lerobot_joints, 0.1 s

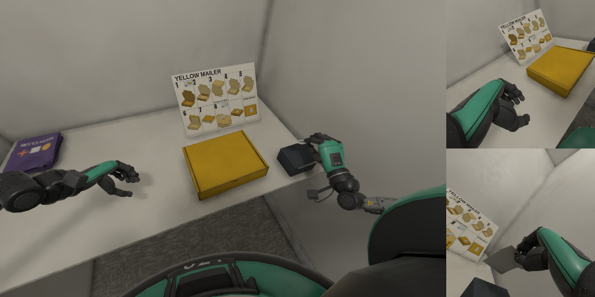R joints -32 83 -23 112 -82 -66 150, 415 -398 186, 87 -6 -48, 48 0 87, 0, tips 15 43 124, 22 54 125, 4 54 125, -12 50 121, -28 51 109. L joints -12 79 -11 129 64 -37 37, 367 205 176, -10 -37 -93, -97 23 1, 30, tips 15 -24 125, 21 -70 126, 4 -69 125, -12 -70 122, -27 -73 109. Torso joints 372. Base. Head -11 49. Camera 86 -16 626, 63 -13 -77, -20 -98 0
{"right_j1.pos": -32.1, "right_j2.pos": 83.4, "right_j3.pos": -23.3, "right_j4.pos": 111.9, "right_j5.pos": -81.7, "right_j6.pos": -66.2, "right_j7.pos": 149.6, "right_grip.pos": 0, "right_thumb_x.pos": 15.4, "right_thumb_y.pos": 43.2, "right_thumb_z.pos": 123.8, "right_index_x.pos": 21.8, "right_index_y.pos": 53.8, "right_index_z.pos": 125.4, "right_middle_x.pos": 3.7, "right_middle_y.pos": 54.0, "right_middle_z.pos": 125.4, "right_ring_x.pos": -11.9, "right_ring_y.pos": 50.3, "right_ring_z.pos": 120.9, "right_little_x.pos": -28.1, "right_little_y.pos": 50.9, "right_little_z.pos": 109.2, "left_j1.pos": -12.0, "left_j2.pos": 78.7, "left_j3.pos": -11.1, "left_j4.pos": 129.4, "left_j5.pos": 64.1, "left_j6.pos": -36.8, "left_j7.pos": 36.5, "left_grip.pos": 32, "left_thumb_x.pos": 15.2, "left_thumb_y.pos": -24.3, "left_thumb_z.pos": 124.6, "left_index_x.pos": 21.1, "left_index_y.pos": -69.8, "left_index_z.pos": 125.5, "left_middle_x.pos": 4.1, "left_middle_y.pos": -69.5, "left_middle_z.pos": 125.2, "left_ring_x.pos": -12.1, "left_ring_y.pos": -70.2, "left_ring_z.pos": 121.7, "left_little_x.pos": -27.1, "left_little_y.pos": -72.6, "left_little_z.pos": 109.3, "t1.pos": 371.8, "forward.pos": 0.0, "left.pos": 0.0, "turn_left.pos": 0.0, "pan.pos": -11.4, "tilt.pos": 48.6}

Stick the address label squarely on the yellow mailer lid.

{"right_j1.pos": -27.9, "right_j2.pos": 76.4, "right_j3.pos": -23.8, "right_j4.pos": 113.9, "right_j5.pos": -83.6, "right_j6.pos": -61.3, "right_j7.pos": 142.7, "right_grip.pos": 0, "right_thumb_x.pos": 16.3, "right_thumb_y.pos": 55.9, "right_thumb_z.pos": 118.8, "right_index_x.pos": 20.6, "right_index_y.pos": 44.6, "right_index_z.pos": 121.8, "right_middle_x.pos": 4.4, "right_middle_y.pos": 49.4, "right_middle_z.pos": 122.9, "right_ring_x.pos": -12.5, "right_ring_y.pos": 50.5, "right_ring_z.pos": 121.2, "right_little_x.pos": -28.0, "right_little_y.pos": 50.9, "right_little_z.pos": 109.2, "left_j1.pos": -11.9, "left_j2.pos": 78.6, "left_j3.pos": -11.1, "left_j4.pos": 129.4, "left_j5.pos": 64.2, "left_j6.pos": -36.9, "left_j7.pos": 36.5, "left_grip.pos": 31, "left_thumb_x.pos": 15.0, "left_thumb_y.pos": -24.4, "left_thumb_z.pos": 124.6, "left_index_x.pos": 21.2, "left_index_y.pos": -70.0, "left_index_z.pos": 125.6, "left_middle_x.pos": 4.2, "left_middle_y.pos": -69.4, "left_middle_z.pos": 125.2, "left_ring_x.pos": -12.2, "left_ring_y.pos": -70.9, "left_ring_z.pos": 121.8, "left_little_x.pos": -27.2, "left_little_y.pos": -72.8, "left_little_z.pos": 109.3, "t1.pos": 371.8, "forward.pos": 0.2, "left.pos": 0.0, "turn_left.pos": 0.0, "pan.pos": -11.4, "tilt.pos": 48.6}
